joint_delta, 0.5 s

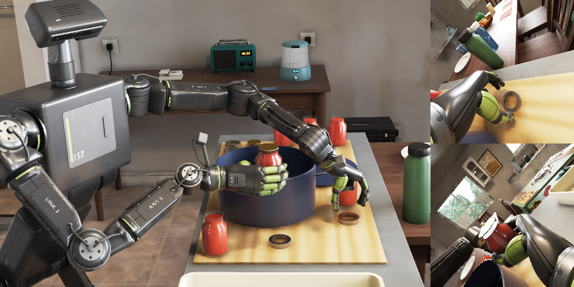R joints 38 -5 -63 94 -16 -39 131, 467 266 1025, 15 98 -9, 99 -15 0, 50, tips 14 13 124, 21 78 125, 4 79 125, -13 81 121, -27 83 109. L joints 77 55 -91 74 48 -72 89, 579 478 861, 0 0 -100, -51 -86 0, 66, tips 15 -6 125, 24 -87 125, 6 -87 125, -10 -40 66, -22 -39 59. Torso joints 412. Base. Camera 1293 -1065 1634, -57 75 -33, 81 59 -5

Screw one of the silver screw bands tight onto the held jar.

R502500500501502498499485t502537491i500481497m500488497r500493499l500497500 L491498499497496508505500t500500500i500501500m500500500r500500499l500500500
